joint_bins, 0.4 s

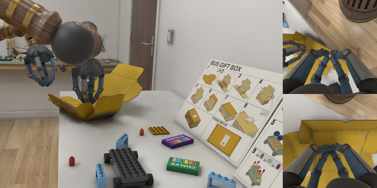R joints 37 62 -92 107 61 -95 16, 612 -73 67, 3 1 -100, 61 79 2, 6, tips 0 -13 180, 13 0 179, 0 13 179, -14 0 179. L joints 79 58 -105 133 68 -73 31, 490 139 110, 11 -51 -85, -90 31 -30, 10, tips 0 15 179, 15 0 179, 0 -15 179, -15 0 179. Torso joints 322. Base. Camera 191 -1131 371, 53 82 -23, 84 -53 6

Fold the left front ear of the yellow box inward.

129 119 117 117 117 140 123 8 128 128 127 128 128 128 128 128 128 128 128 128 184 138 75 108 176 207 65 13 128 128 128 128 128 128 128 128 128 128 128 128 129 128 128 128
